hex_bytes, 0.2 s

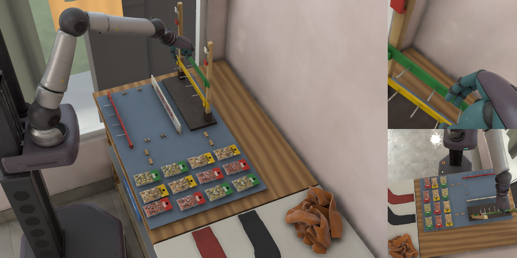R -43 1210 1621, 2 100 9, 87 -6 48, 33, tips 15 23 124, 25 71 125, 6 71 125, -10 41 60, -22 40 55. Base. Camera 1501, 1 72 70, 100 -1 0

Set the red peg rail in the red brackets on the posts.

82B5CA9117D78AC7A4A438008008008008008008008008008007EE7FF7F580B801800800800
